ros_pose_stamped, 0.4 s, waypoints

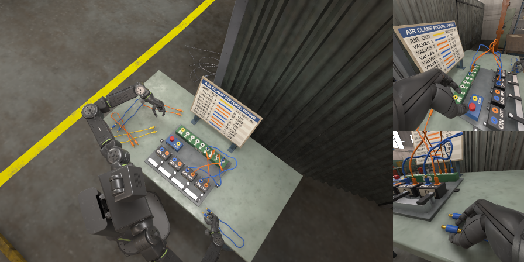R 431 -219 1, -30 65 -69, 91 42 0, 10, tips 13 23 104, 13 56 105, 5 37 61, -8 34 55, -18 33 50. L 373 419 282, -15 -55 -82, -97 25 0, 14, tips 12 -21 104, 13 -58 105, 5 -36 62, -9 -34 55, -18 -33 50. Base. Camera 150 -281 1652, 26 34 -90, 90 -42 10
right_pose: {position: {x: 0.4310, y: -0.2192, z: 0.0011}, orientation: {x: -0.497, y: -0.775, z: -0.212, w: 0.328}}
right_gripper: {position: 0.0104}
right_thumb: {thumb_x: 0.0128, thumb_y: 0.0232, thumb_z: 0.1043}
right_index: {index_x: 0.0127, index_y: 0.0558, index_z: 0.1052}
right_middle: {middle_x: 0.0050, middle_y: 0.0365, middle_z: 0.0615}
right_ring: {ring_x: -0.0081, ring_y: 0.0338, ring_z: 0.0553}
right_little: {little_x: -0.0177, little_y: 0.0326, little_z: 0.0496}
left_pose: {position: {x: 0.3734, y: 0.4194, z: 0.2823}, orientation: {x: 0.583, y: -0.755, z: 0.183, w: 0.238}}
left_gripper: {position: 0.0137}
left_thumb: {thumb_x: 0.0124, thumb_y: -0.0208, thumb_z: 0.1044}
left_index: {index_x: 0.0130, index_y: -0.0579, index_z: 0.1050}
left_middle: {middle_x: 0.0054, middle_y: -0.0364, middle_z: 0.0619}
left_ring: {ring_x: -0.0085, ring_y: -0.0339, ring_z: 0.0551}
left_little: {little_x: -0.0181, little_y: -0.0329, little_z: 0.0500}
base: {forward: 0.0000, left: 0.0000, turn_left: 0.000}

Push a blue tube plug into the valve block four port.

right_pose: {position: {x: 0.4315, y: -0.2189, z: -0.0001}, orientation: {x: -0.497, y: -0.775, z: -0.212, w: 0.328}}
right_gripper: {position: 0.0069}
right_thumb: {thumb_x: 0.0128, thumb_y: 0.0262, thumb_z: 0.1043}
right_index: {index_x: 0.0127, index_y: 0.0528, index_z: 0.1052}
right_middle: {middle_x: 0.0047, middle_y: 0.0367, middle_z: 0.0619}
right_ring: {ring_x: -0.0081, ring_y: 0.0339, ring_z: 0.0556}
right_little: {little_x: -0.0176, little_y: 0.0326, little_z: 0.0498}
left_thumb: {thumb_x: 0.0122, thumb_y: -0.0207, thumb_z: 0.1041}
left_index: {index_x: 0.0128, index_y: -0.0574, index_z: 0.1047}
left_middle: {middle_x: 0.0053, middle_y: -0.0357, middle_z: 0.0612}
left_ring: {ring_x: -0.0085, ring_y: -0.0338, ring_z: 0.0545}
left_little: {little_x: -0.0179, little_y: -0.0329, little_z: 0.0501}
